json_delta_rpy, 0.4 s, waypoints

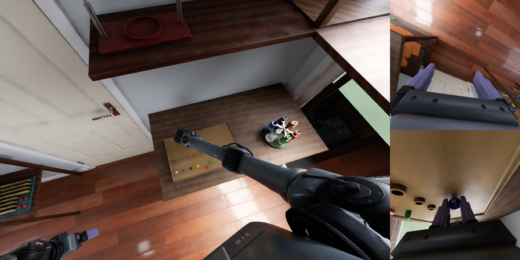R 467 -236 24, -21 -56 -80, 94 -35 0, 27. L 301 438 252, 0 0 -100, 0 100 0, 94. Base. Head -31 66. Camera 211 -31 943, 35 -22 -91, -52 -85 0

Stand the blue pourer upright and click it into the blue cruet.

{"right": {"position": {"x": -2.5, "y": -6.7, "z": 14.2}, "rotation": {"roll": 10.5, "pitch": -3.8, "yaw": 1.4}, "grip": 0.00}, "left": {"position": {"x": -0.1, "y": -0.2, "z": -0.1}}, "head": {"pan": 0.1, "tilt": 0.0}}
